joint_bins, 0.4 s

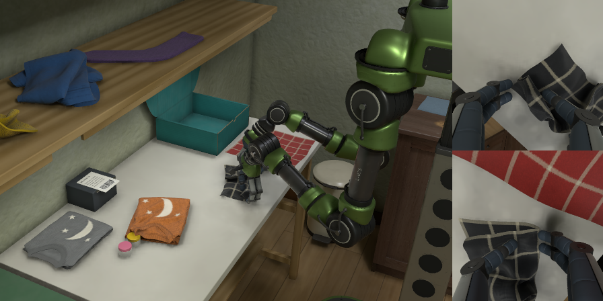R joints -11 4 108 11 -73 163, 532 -108 16, 0 0 -100, -88 -48 0, 33, tips 0 -25 145, 12 25 146, -12 25 146. L joints -20 -3 116 12 -70 164, 480 52 21, 6 -4 -100, 80 -59 7, 48, tips 0 33 145, 12 -32 146, -12 -32 146. Torso joints 557. Base. Camera -133 1438 1040, 39 -78 -49, -89 -46 3

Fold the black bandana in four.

129 126 131 128 127 127 0 128 142 123 128 116 124 128 116 124 128 128 128 128 128 128 77 128 128 128 128 130 128 128 130 128 128 128 128 128
